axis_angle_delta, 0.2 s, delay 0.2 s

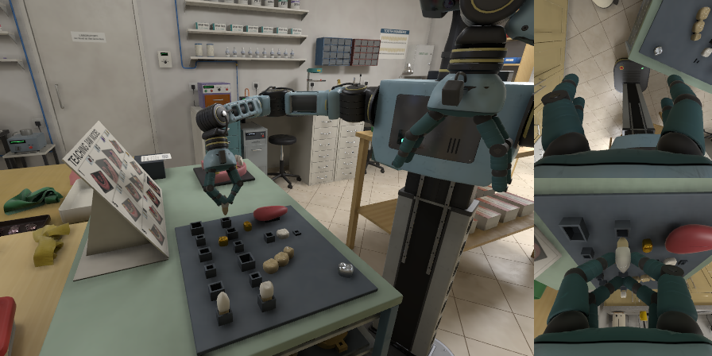R 495 -347 95, 16 41 -90, -93 37 0, 14, tips 19 -15 131, 19 16 131, -19 7 128, -19 -7 128. L 398 105 280, 0 0 -100, 0 -100 0, 112, tips 19 66 131, 19 -66 131, -19 -66 131, -19 66 131. Base. Camera 868 197 418, -64 -67 -37, -72 69 0

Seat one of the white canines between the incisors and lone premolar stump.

right position: -3.0 -4.0 5.4; rotation: 0.00 0.03 -1.00 10.0; gripper: 0.0; thumb: 0.0 0.7 -0.3; index: 0.0 -1.2 -0.4; middle: 0.0 -0.2 -0.1; ring: 0.0 0.2 -0.1
left position: 0.0 0.0 0.0; rotation: 0.05 -1.00 0.06 0.1
base: 0.0 0.0 0.0
